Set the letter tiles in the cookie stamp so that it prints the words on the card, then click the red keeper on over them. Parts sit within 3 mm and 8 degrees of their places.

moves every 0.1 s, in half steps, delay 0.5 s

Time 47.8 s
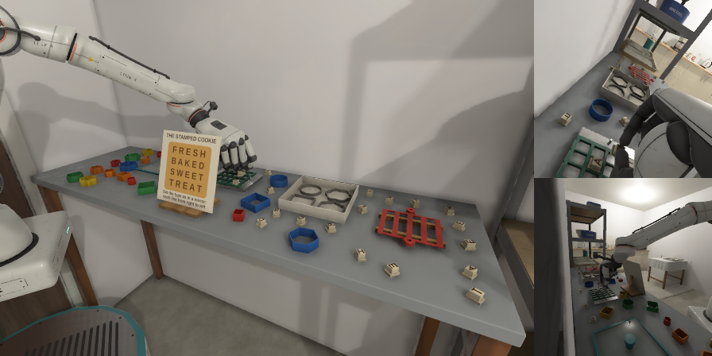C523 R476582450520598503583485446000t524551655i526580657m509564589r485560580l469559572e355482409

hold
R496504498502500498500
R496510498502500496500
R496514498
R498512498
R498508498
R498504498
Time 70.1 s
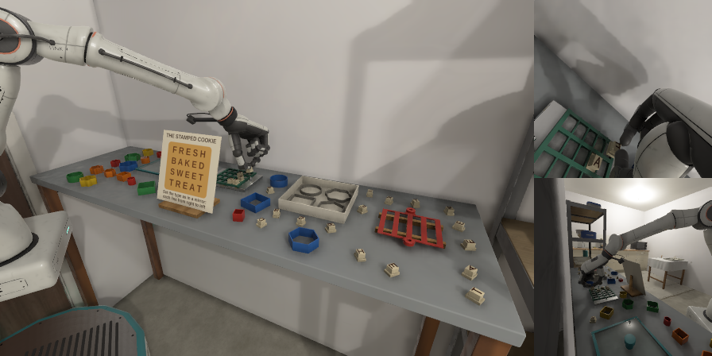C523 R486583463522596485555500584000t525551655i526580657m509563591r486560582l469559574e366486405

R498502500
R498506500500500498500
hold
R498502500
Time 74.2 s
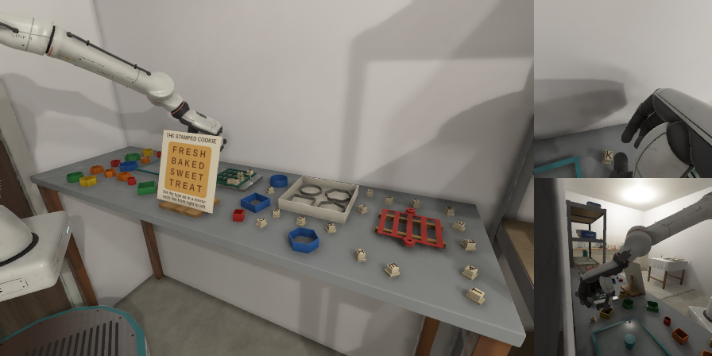C523 R442581495496599513595500532008t524546655i525587657m509562605r485557594l470556584e345478407

R500496496
hold
R500498498
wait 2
R496510504500502500500
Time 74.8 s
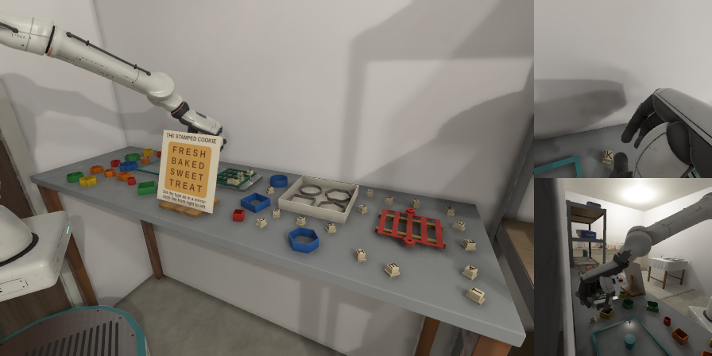C523 R442581495496599513595500533008t524546655i525587657m509562605r485557594l470556584e345478407

R495524510
R495532510500502500500
R498528504
R498522500
R498516498t500503500i500497500
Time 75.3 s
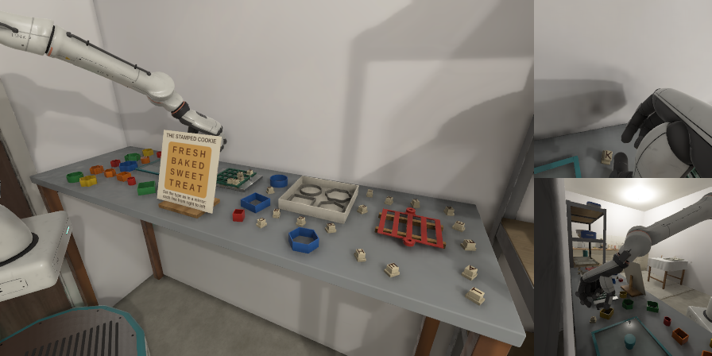C523 R442582495496599513595500532008t524546655i525587657m509562605r485557594l470556584e345479407

R498510496t500505500i501495500
Ri501495500
Rt500503500i501494500
Rt500503500i500495500
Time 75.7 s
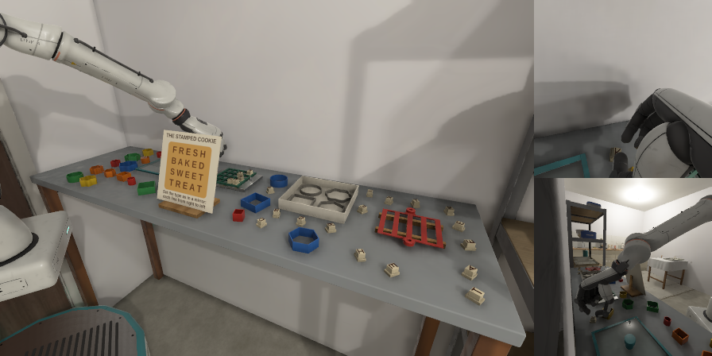C523 R442588497496599513595500531008t524546655i525587657m509562605r485557594l470556584e347480410

Rt500498500i500499500
Rt500501498i500497497r500500499l500500499
R500496498t501505497i501495496m500500496r500500496l501500496
R500480500t501509496i502492496
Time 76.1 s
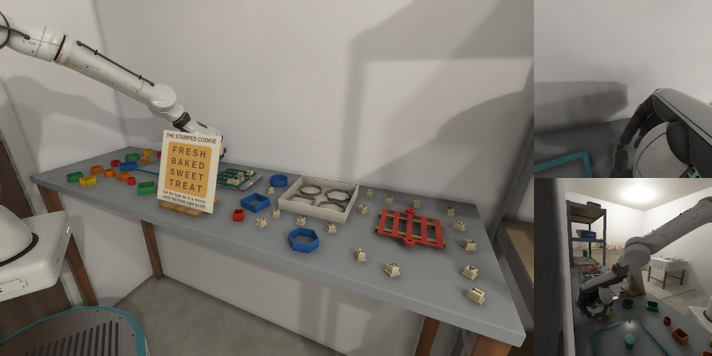C523 R441590497496599513595500531000t525550655i526582657m509562605r485557594l470556584e347480410

R498462498500502500500t501509497m500500495r500500496l501501496
R497456490500514500500i501492497m500500495r500500496l501501496
R496460482500530500500m500500496r500501496
R494468471500546500500m500500496r500501496l500501497
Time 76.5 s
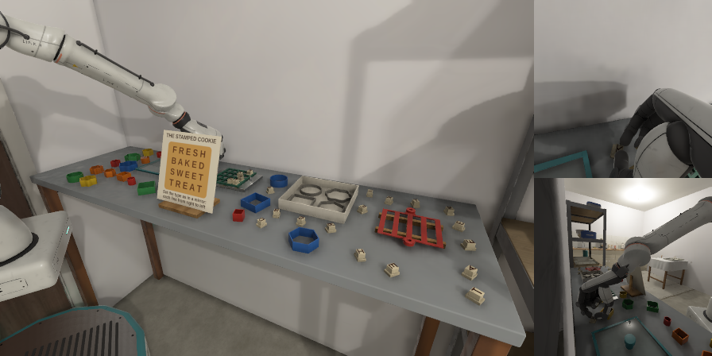C523 R441590497496599513595500531000t524549655i526580656m509562604r486557592l470556583e347480410

R495476463498558500500m500500496r500501496l500501497
R494484455498566500500m500500496r500501496l500501497
R492488449498572500500m500500496r500501496l500501497
R491496447498574500500
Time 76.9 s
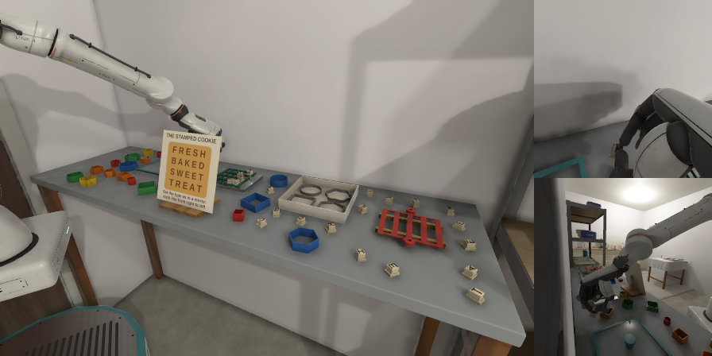C523 R441582495497599514598500520000t524550655i526580657m509562597r486557587l470557578e344478407

R493502447498576502500m500501497r499502498l500501499
R493506447498576502500
R492510449496574502500
R494514455496570502500
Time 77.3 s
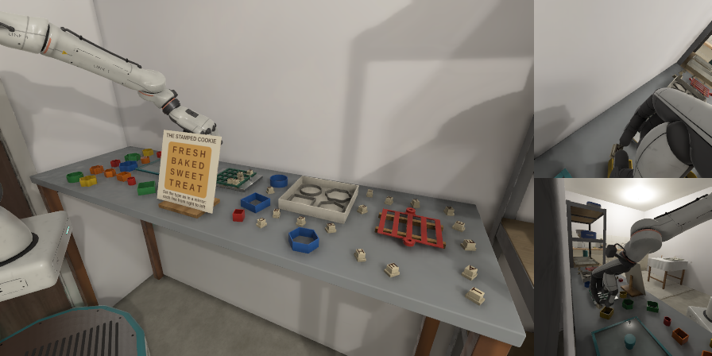C523 R440578486504599514596500473000t524550655i526580657m509562592r486559582l469558574e341478408

R494520459498566502500
R495524465498560502500
R496526474498552504500
R498528482498542504500
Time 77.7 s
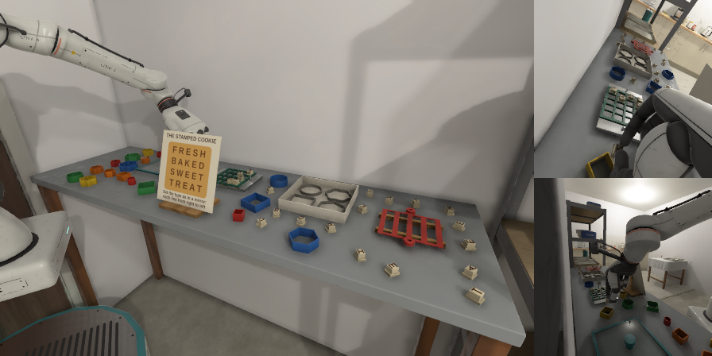C523 R439579475510599511567501426001t524550655i526580657m509563589r485560580l469559573e345480414

R497528486498532502500
R497526490500520500500
R499520494500510500500
R499512494500504502500
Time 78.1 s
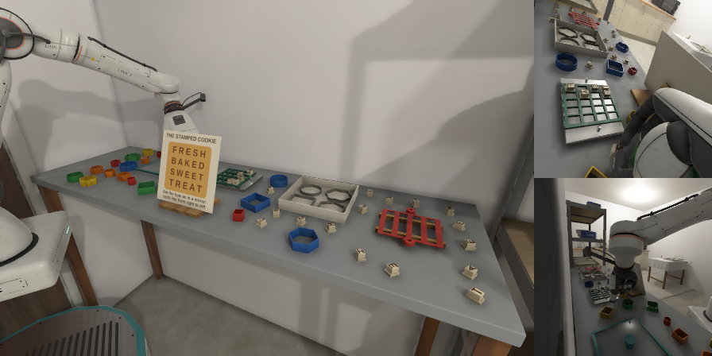C523 R438583468513599505528501404001t524550655i526580657m509563589r485560580l469559573e352485421

hold
hold
hold
Rt501507497i501494497m500501500r500501499
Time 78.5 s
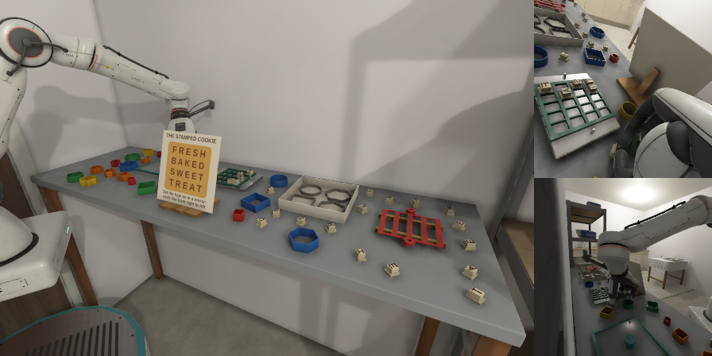C523 R438589466513599502511501401001t524550655i526580657m509563589r485560580l469559573e357489425

R500498498500498500500t500502499i500498499
R500498498500496500500t500499500i500501500m500499500r500499500
R498494498t500498500m500499500r500499500
R498476498500498498500t500497500i500503500
R500458496498494500500t500495500i499507500m500499506r500499505l501498503
R500458496496470502500t500497500m500499508l500498504
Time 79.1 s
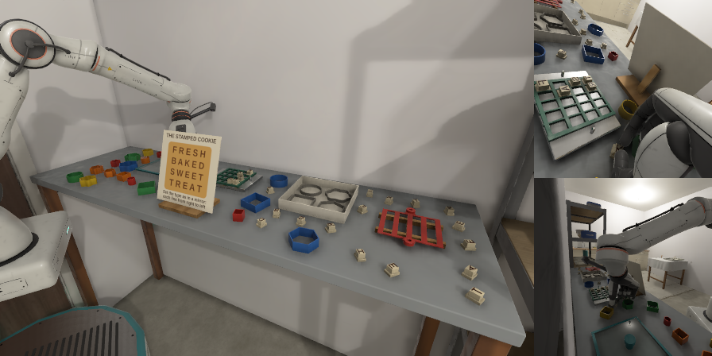C523 R438590466512599502511501401001t524550655i526580657m509564589r485561580l469559573e357489425

R502468496494444503500m500500509r500496506l501497508
R500476496492430503500i500501499m499500509r500499507
R500482496490424503500t500501499m499500507r500500506l501500504
R500488496490424501500m500500503r500501505l501500503
